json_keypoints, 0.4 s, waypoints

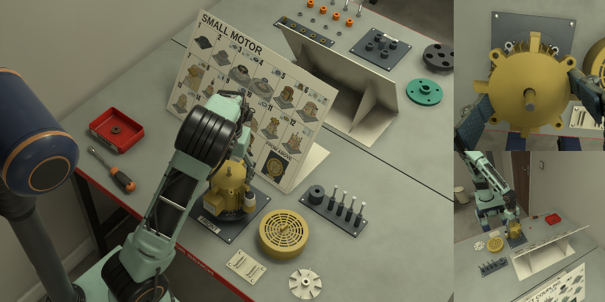R 462 140 162, 0 0 -100, 42 -91 0, 99. Base. Camera -235 -498 1458, 45 42 -78, 69 -72 1
{"arm": {"points": [462.1, 139.8, 281.6, 436.8, 193.7, 161.6, 487.5, 85.7, 161.7]}, "base": [0.0, 0.0, 0.000]}

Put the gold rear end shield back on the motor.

{"arm": {"points": [462.1, 139.6, 281.6, 433.3, 201.4, 161.6, 491.2, 77.9, 161.6]}}
